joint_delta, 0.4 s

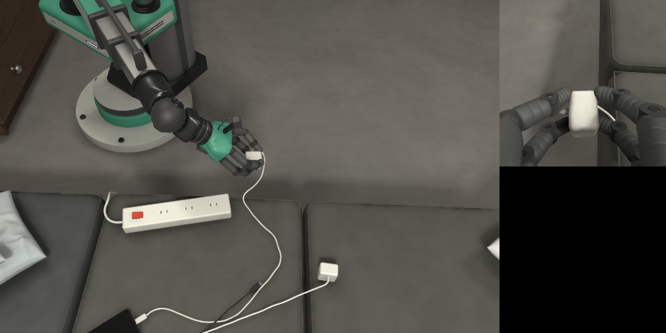R joints -67 85 112 44 -70 20, 195 764 89, -47 57 -68, 77 64 0, 21, tips 18 -18 145, 18 19 146, -18 19 146, -18 -18 145. Torso joints 316. Camera 666 1104 893, -46 -34 -82, -60 80 0

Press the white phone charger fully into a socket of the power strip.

R540499499515431430485t500535478i500449461m500449461r500550462
